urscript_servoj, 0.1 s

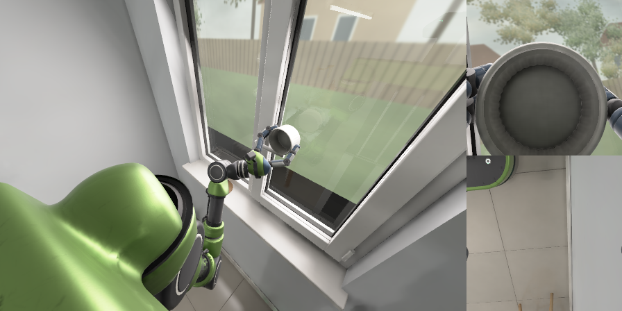R joints 0 -1 76 0 -115 0, 364 -221 803, 0 0 -100, 100 0 0, 126, tips 0 -75 146, 12 74 147, -12 74 147. L joints 29 8 140 97 -75 19, 507 243 1543, 76 -26 59, -12 -96 -27, 76, tips 0 46 145, 12 -45 147, -12 -49 146. Torso joints 784. Head 45 38. Camera 95 61 1803, 56 56 -61, 70 -71 0
servoj([-0.0004, -0.0163, 1.3305, -0.0003, -2.0109, 0.0007]) # right
rq_move(0) # right
set_thumb([0.000, -0.075, 0.146]) # right
set_index([0.012, 0.074, 0.147]) # right
set_middle([-0.012, 0.074, 0.147]) # right
servoj([0.5145, 0.1348, 2.4483, 1.6931, -1.3082, 0.3313]) # left
rq_move(101) # left
set_thumb([0.000, 0.046, 0.145]) # left
set_index([0.012, -0.045, 0.147]) # left
set_middle([-0.012, -0.049, 0.146]) # left
set_torso([0.784])
set_head([0.7806, 0.6593])

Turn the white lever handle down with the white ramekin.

servoj([0.0003, -0.0172, 1.3316, -0.0002, -2.0108, -0.0001]) # right
servoj([0.5001, 0.1511, 2.4213, 1.6834, -1.3063, 0.3185]) # left
rq_move(132) # left
set_thumb([0.000, 0.011, 0.138]) # left
set_index([0.012, -0.017, 0.143]) # left
set_middle([-0.012, -0.017, 0.142]) # left
